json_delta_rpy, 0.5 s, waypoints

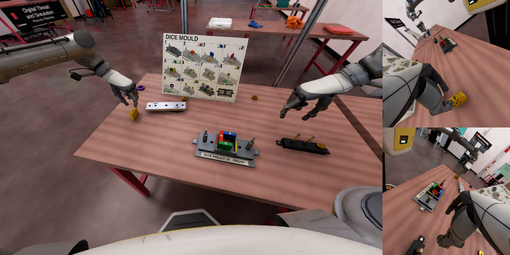R 407 -399 152, 0 0 -100, 30 95 0, 37, tips 13 14 134, 16 87 135, 7 47 80, -11 43 71. L 622 223 84, 0 0 -100, 28 96 0, 14, tips 15 -29 134, 17 -72 136, 7 -47 80, -11 -44 71. Base. Camera 131 -9 466, 64 -7 -77, -10 -99 0

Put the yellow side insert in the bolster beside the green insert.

{"right": {"position": {"x": 0.2, "y": 0.1, "z": 0.0}, "thumb": {"thumb_x": -0.1, "thumb_y": 0.2, "thumb_z": 0.0}, "index": {"index_x": 0.0, "index_y": -0.2, "index_z": 0.0}, "middle": {"middle_x": 0.0, "middle_y": 0.0, "middle_z": -0.7}, "ring": {"ring_x": 0.0, "ring_y": 0.0, "ring_z": -0.3}}, "left": {"position": {"x": -1.7, "y": -1.2, "z": -39.4}, "thumb": {"thumb_x": 0.3, "thumb_y": 0.2, "thumb_z": 0.0}, "index": {"index_x": -0.1, "index_y": 0.2, "index_z": -0.1}, "middle": {"middle_x": -0.1, "middle_y": -0.2, "middle_z": -0.7}, "ring": {"ring_x": 0.0, "ring_y": -0.1, "ring_z": -0.1}}, "base": {"forward": 0.0, "left": 0.1, "turn_left": 0.0}}
